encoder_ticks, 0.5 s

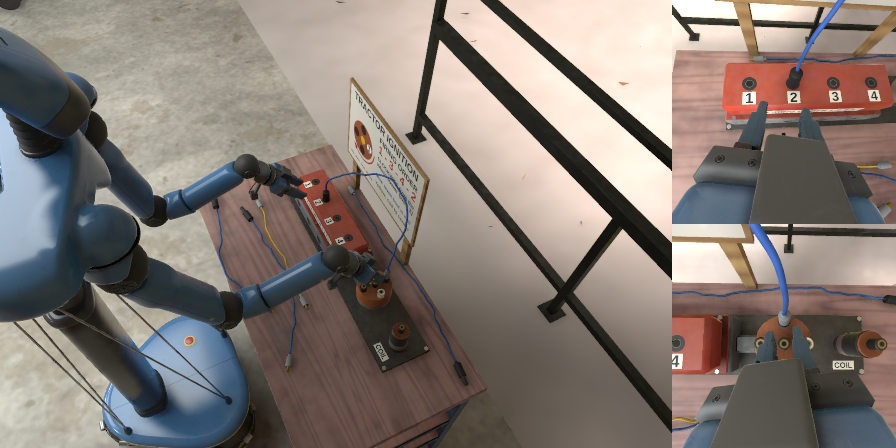R joints 4 22 88 2 -72 -14, 695 -248 970, 60 -1 -80, 15 -98 12, 25. L joints -7 7 109 1 -70 -5, 615 142 988, 70 -11 -71, -19 -98 -4, 46. Torso joints 735. Base. Camera 227 -909 2319, 26 53 -81, 90 -43 1
2089,2298,3044,2069,1224,1884,25,1964,2126,3283,2061,1246,1994,46,735,0,0,2048

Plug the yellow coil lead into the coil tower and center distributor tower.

2063,2298,3086,2013,1101,1712,45,2002,2070,3465,2013,1046,1789,46,735,0,0,2048
